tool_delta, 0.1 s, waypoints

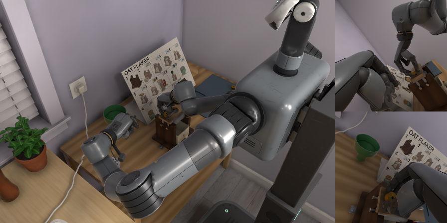R -9 896 913, 0 100 0, -56 0 83, 19, tips 16 28 123, 25 61 124, 6 65 124, -14 43 56. L -128 845 791, 33 74 58, -36 67 -65, 0, tips 23 -44 80, 24 -48 124, 6 -44 75, -13 -40 67. Base. Camera 1090, 0 69 72, 100 0 0

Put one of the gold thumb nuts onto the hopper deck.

R500500500500500500501t500499500i500501500m500501500r500500500 L500500500500500500500t500499500i500501500m500501500r500501499 B500500500
